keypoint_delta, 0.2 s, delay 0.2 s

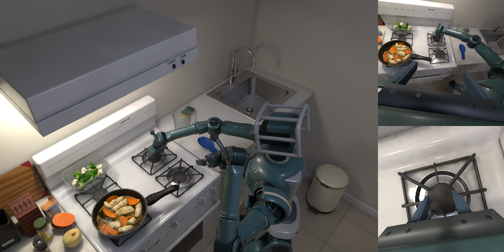R -234 1317 1300, -31 90 32, 71 -1 71, 53. L 77 878 846, -34 68 65, 89 0 46, 110. Base. Camera 2270, -1 65 76, 100 1 0

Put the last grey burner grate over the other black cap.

R500504500497500496504500503 L500500500 B500500500
